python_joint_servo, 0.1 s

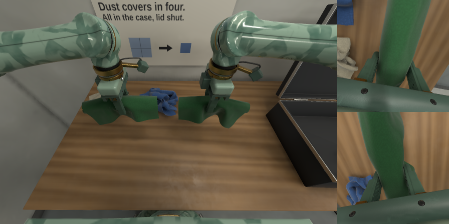R joints 109 37 -94 111 131 -107 18, 453 -135 196, 0 1 -100, -100 0 0, 40. L joints 105 39 -90 112 132 -112 20, 450 151 193, -1 0 -100, -100 -1 1, 49. Torso joints 288. Base. Head 0 52. Camera 162 1 517, 62 0 -78, 0 -100 0
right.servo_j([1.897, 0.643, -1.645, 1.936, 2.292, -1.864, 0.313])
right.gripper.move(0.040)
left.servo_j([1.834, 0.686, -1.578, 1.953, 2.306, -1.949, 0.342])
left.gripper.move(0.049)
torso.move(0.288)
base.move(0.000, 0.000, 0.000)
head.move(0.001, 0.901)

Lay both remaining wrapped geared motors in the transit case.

right.servo_j([1.901, 0.642, -1.645, 1.938, 2.297, -1.866, 0.316])
right.gripper.move(0.035)
left.servo_j([1.838, 0.689, -1.577, 1.956, 2.311, -1.950, 0.344])
left.gripper.move(0.043)
base.move(0.000, -0.008, 0.000)
